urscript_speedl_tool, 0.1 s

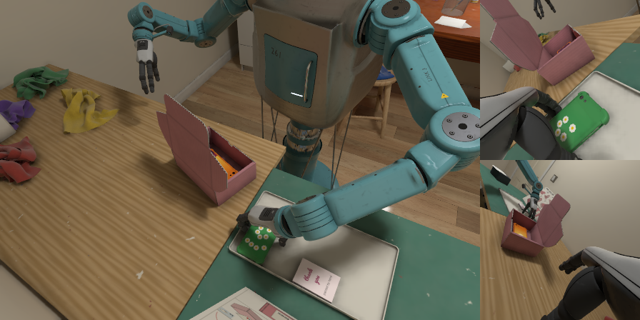R -327 512 815, 2 97 -26, 5 -26 -96, 96, tips 15 -12 123, 21 102 126, 4 106 125. L 20 646 322, -2 100 1, 86 2 -50, 84, tips 15 2 124, 21 -96 125, 4 -97 125. Base. Camera 664, -5 75 66, 100 6 0

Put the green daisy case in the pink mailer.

speedl(in_tool([0.000, 0.000, 0.000, 0.00, 0.00, 0.00]), a=5) # right
rq_move(0) # right
set_thumb([0.000, 0.000, 0.000]) # right
set_index([0.000, 0.000, 0.000]) # right
set_middle([0.000, 0.000, 0.000]) # right
speedl(in_tool([0.000, 0.000, 0.000, 0.00, 0.00, 0.00]), a=5) # left
rq_move(92) # left
set_thumb([0.001, -0.029, 0.000]) # left
set_index([0.000, 0.036, 0.000]) # left
set_middle([0.000, 0.032, 0.000]) # left
set_base([0.000, 0.000, 0.00])
